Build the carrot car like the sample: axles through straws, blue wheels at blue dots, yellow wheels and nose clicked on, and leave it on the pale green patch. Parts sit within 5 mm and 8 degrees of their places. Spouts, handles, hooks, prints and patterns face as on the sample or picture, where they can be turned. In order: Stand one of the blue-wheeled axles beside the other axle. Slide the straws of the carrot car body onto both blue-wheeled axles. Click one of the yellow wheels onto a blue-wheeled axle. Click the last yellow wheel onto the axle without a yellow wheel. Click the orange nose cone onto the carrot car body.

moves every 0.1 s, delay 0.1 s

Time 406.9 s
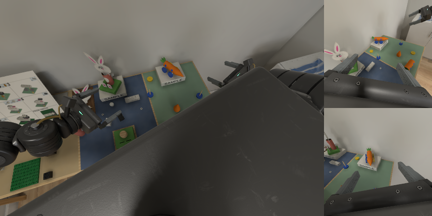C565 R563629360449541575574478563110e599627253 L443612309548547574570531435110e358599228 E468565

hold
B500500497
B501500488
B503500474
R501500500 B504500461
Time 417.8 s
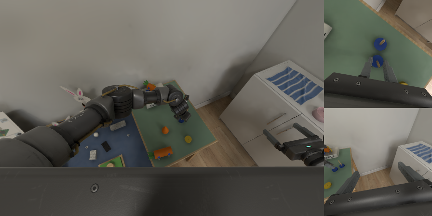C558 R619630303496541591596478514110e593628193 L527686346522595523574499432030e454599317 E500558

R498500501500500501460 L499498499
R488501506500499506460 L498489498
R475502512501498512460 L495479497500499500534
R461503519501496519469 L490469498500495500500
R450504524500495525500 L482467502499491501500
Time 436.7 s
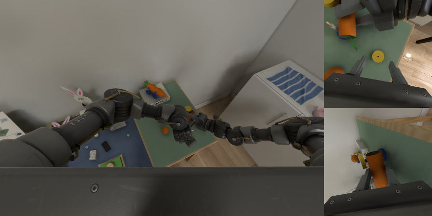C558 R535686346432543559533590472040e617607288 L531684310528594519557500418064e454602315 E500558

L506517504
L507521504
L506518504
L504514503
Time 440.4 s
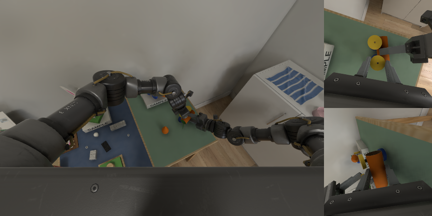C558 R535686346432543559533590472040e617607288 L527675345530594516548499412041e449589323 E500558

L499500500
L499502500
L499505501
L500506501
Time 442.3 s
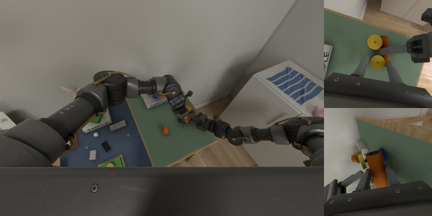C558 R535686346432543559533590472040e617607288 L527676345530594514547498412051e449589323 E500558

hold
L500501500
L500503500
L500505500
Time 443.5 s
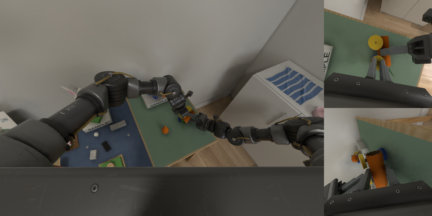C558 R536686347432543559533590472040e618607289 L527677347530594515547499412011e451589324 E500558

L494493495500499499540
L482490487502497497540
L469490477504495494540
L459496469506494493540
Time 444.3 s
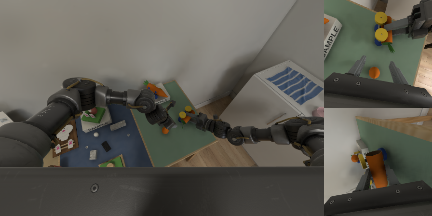C558 R535686346432543559533590472040e618607288 L507674330539588528557501418066e421595322 E500558

L461505470505494492500
L472509479504495493500
L484512489503497496500
L495510497
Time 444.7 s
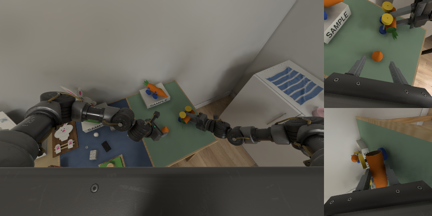C558 R535686347432543559533590472040e618607288 L494677321545582536563500422066e400603313 E500558

hold
L501501501500500499500
hold
hold
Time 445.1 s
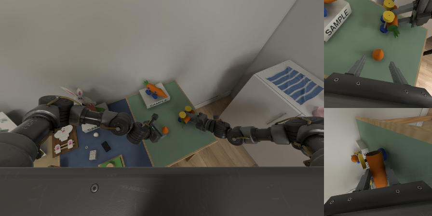C558 R535686346432543559533590472040e617607288 L492679320545581537564500423066e397605310 E500558

hold
hold
hold
hold
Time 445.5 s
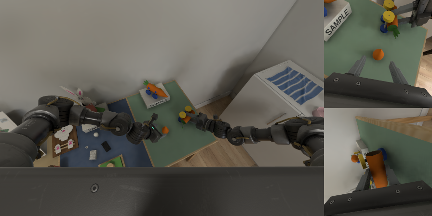C558 R535686346432543559533590472040e617607288 L493679320546581537564500423066e397605310 E500558

L504506502
L509513506
L514521509
L515525511500500501500
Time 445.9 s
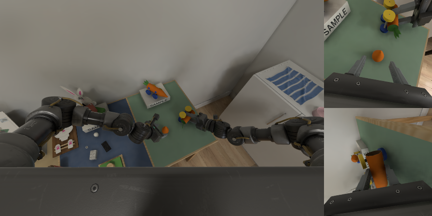C558 R535686346432543559533590472040e618607288 L495682322546581537564500423066e399607310 E500558

L513522510
L508515507
L505509504
L503506503500500500475
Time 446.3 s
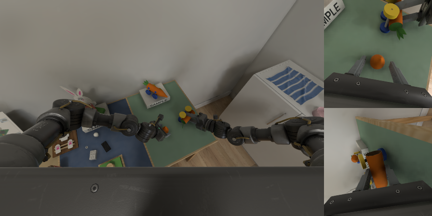C558 R535686346432543559533590472040e617607288 L499689325545581537564500423066e405610309 E500558

L502503502
hold
hold
L500499500500499499497
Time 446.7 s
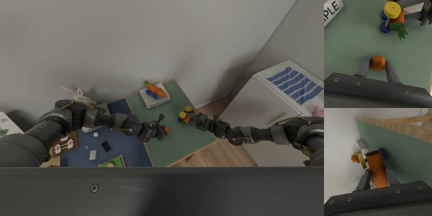C558 R535686346432543559533590472040e617607288 L500691326545581537564500423042e406611309 E500558

L499492501497497497500
R500498500500500499500 L499485503494493495490
R500491500502499496500 L499483508488486490500
R500483500504497491500 L498488511483480486500
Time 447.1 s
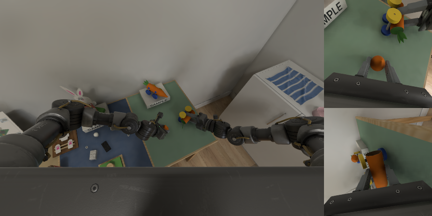C558 R535686346432544559534590472040e618607288 L500687327547581536568493427039e405610309 E500558

R501480500509493483500 L497494513480477483503
R501482500513490475500e507474516 L497496513478477483500
R502486500515487471500e503474518 L498498512477476484500
R502489500515486470500 L498498513476476485500
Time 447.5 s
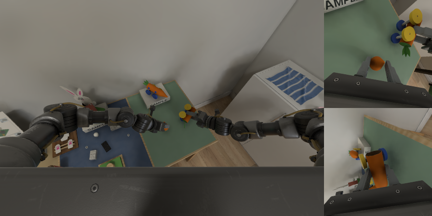C558 R536679346439553559558581488040e621599291 L499684332554579529581460457041e400612306 E500558

R503491501514484469500 L498499513475476485500
R502492500513484469500 L498498514475476485500
R499494502511483470500 L498497513475477485500e497503496
R496497503510482470500e489488518 L497497513474477486500
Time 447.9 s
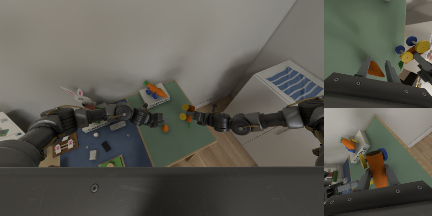C558 R537676346451565558585550516040e621591298 L498684337562576522577437501041e398614303 E500558

R494499505509480470500 L497498513473478487500
R493501505508480470500 L497498513472478489500
R494501505506479471500 L498498513471479490500
R494502505505478471500e471486527 L498497513471479490500
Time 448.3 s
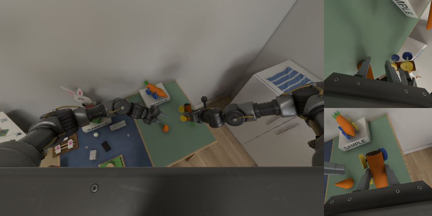C558 R534676348465576555590510544040e615586306 L497683342569571514559434547041e398615302 E500558

R493501506504477471500e469488525 L498498513471479490500
R493501505503477471500e464489525 L497498513471479491500
R493500505501477472500e458485527 L498497513470480492500
R494502504500476472500e453483527 L498498513469481492500
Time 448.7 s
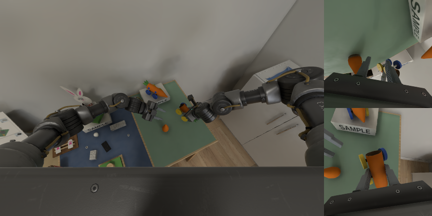C558 R532676350480584551568475569040e603581316 L496682347575566507533455583041e401616303 E500558

R495503504498476473500 L499498513470482493500
R495505503497475473500 L501500512471483494500
R497507502496475474500e458499512 L506503509477487496500
R498510501495477477500e464505507 L510506505485492497500
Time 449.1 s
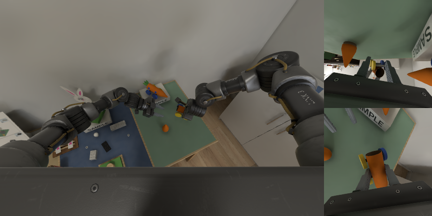C558 R530678352496589544529458586040e585575326 L497682352580560499508491599041e407616305 E500558

R499514501496484484500 L509505502
R499516500498491490500 L504502501498499500500
R500514499499496496500
R499509499499499499513 L501500500
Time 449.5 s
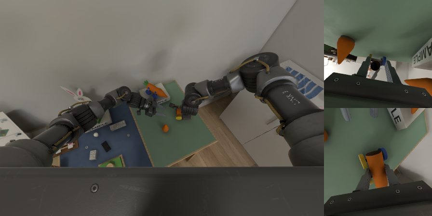C558 R529683352506591541502459591040e573577328 L499683353581559498503500600041e413616307 E500558

R500504500500500500500 L511501499
L522502499
R501500500 L526503499
L524503500
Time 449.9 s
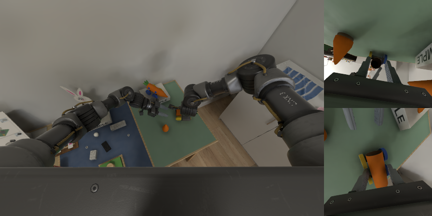C558 R529685352506591540501460591053e572579328 L504684353581559497503500600041e417616307 E500558

L516502500
R500500500499500500500 L510500500
R500500500496500500500 L503500500
R500501500493500501500
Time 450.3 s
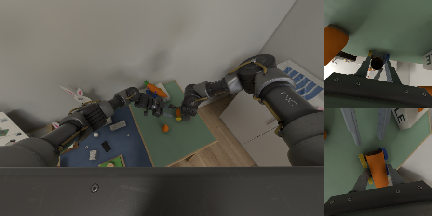C558 R529685352506592539502460592053e573579328 L510685353581559498503500600041e423616308 E500558

R500501500488500502500
R500501499484500502500
R500500500481500502500
R500500499481500502500
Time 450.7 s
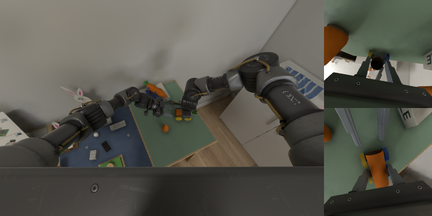C558 R530685352504597523502477597053e573577328 L510685353581559498503500600041e423616308 E500558

R500499499483500503500
R500500499486500502500
R500503499491500501500
R500508499
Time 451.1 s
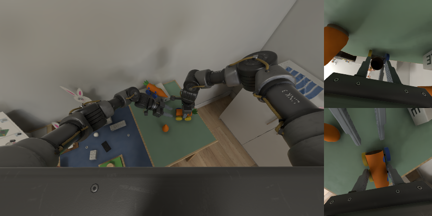C558 R530685352501600502503498600053e571576328 L510685353581559498503500600041e423616308 E500558

R500509499
R500508500500500500500
R500506501
R500505500
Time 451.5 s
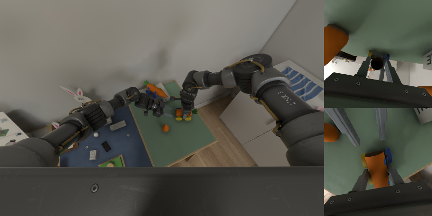C558 R530688352500600500503500600053e569578328 L510685353581559498503500600041e423616308 E500558

R500503499
hold
hold
hold
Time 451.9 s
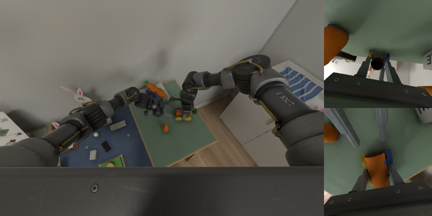C558 R529689352500600500503500600053e569579328 L510685353581559498503500600041e423616308 E500558

hold
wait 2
L488498500
L476495500501500500525
L466491497509503503500
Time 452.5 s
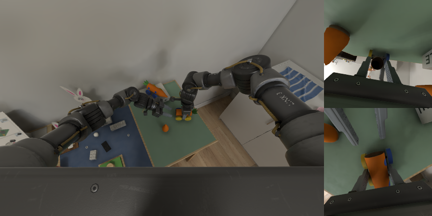C558 R529689352500600500503500600053e569579328 L508684353581559498503500600041e422616308 E500558

L467488492518508506500
L476486487526512509500
L489487485530514511500
L499487483532515512500
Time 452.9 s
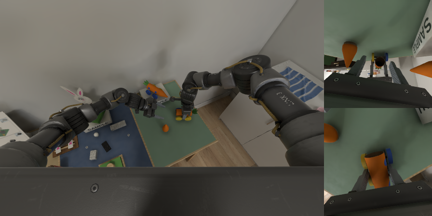C558 R530689352500600499503501600053e569579328 L497680350575565505515475596066e406617304 E500558

L501487484532516514500
L501490482531518515500
L500494482529518516500
L501498480528519518500
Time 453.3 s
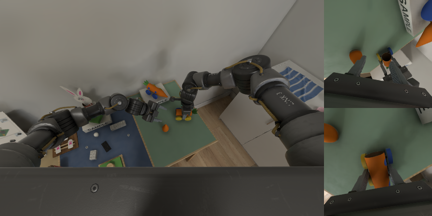C558 R529689352500600499503501600053e569579328 L497675343565574519542444571066e397616301 E500558

L500500480527519519500
L501501479526519520500
L500501479525519521500
L500501479523520523500e512496510
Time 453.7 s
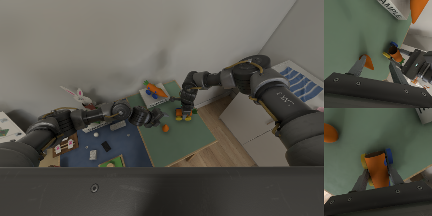C558 R529689352500600499503501600053e569579328 L497675335552579533572439534066e396615301 E500558

L500500479522521524500e517494514
L500500480520521525500
L500501479519521526500
L500501480518520526500
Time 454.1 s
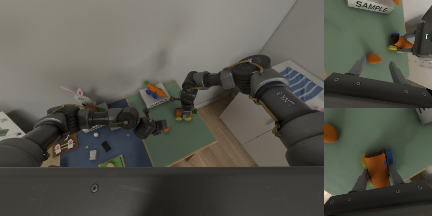C558 R529689352500600499503500600053e569579328 L496675326536582544592462495066e402613306 E500558

L501502482516519526500
L502506489512515521500
L503510497508510514500
L501509502504505508500
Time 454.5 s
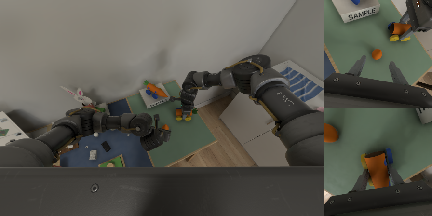C558 R529689352500600500503500600053e569579328 L497676321522581554595495468066e415618306 E500558

hold
hold
hold
hold
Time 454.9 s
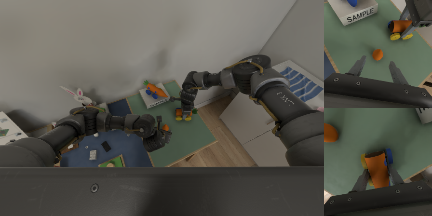C558 R529689352500600500503500600053e569579328 L497678321520581555594500465066e419618306 E500558

L502507504499500499497
L504515509499500499496
L505522515
L505526516500500500497
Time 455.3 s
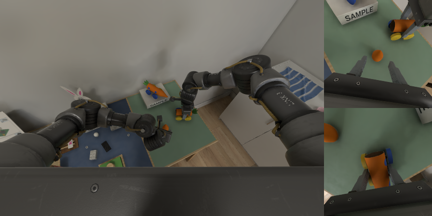C558 R529689352500600500503500600053e569579328 L498682323521581555594500465062e421613311 E500558

L505522515
L503515510500500500497
L502509507
R501502500500500500500 L502506505
